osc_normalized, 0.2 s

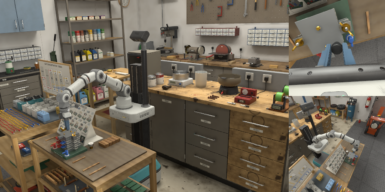R 729 140 218, -1 0 -100, 25 97 0, 24. Base. Camera 1620 1737 954, -70 -65 -29, -67 74 -5

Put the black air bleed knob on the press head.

[0.048, -0.152, -0.078, -0.003, 0.002, 0.040, 1.00, 0.000, 0.000, 0.000]
